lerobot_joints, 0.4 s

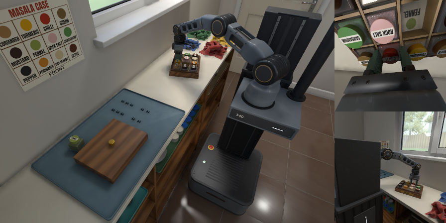R joints 114 65 51 0 64 137, -190 -562 62, 0 1 -100, 95 32 0, 43. Torso joints 541. Base. Camera 927 -50 703, -64 -34 -69, -48 88 2
{"j1.pos": 113.9, "j2.pos": 64.9, "j3.pos": 51.3, "j4.pos": -0.3, "j5.pos": 64.2, "j6.pos": 137.3, "grip.pos": 46, "t1.pos": 541.0, "forward.pos": 0.0, "left.pos": 0.0, "turn_left.pos": 0.0}

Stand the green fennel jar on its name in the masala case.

{"j1.pos": 113.9, "j2.pos": 63.8, "j3.pos": 51.4, "j4.pos": -0.3, "j5.pos": 65.2, "j6.pos": 137.0, "grip.pos": 46, "t1.pos": 541.0, "forward.pos": -0.1, "left.pos": 0.0, "turn_left.pos": 0.0}
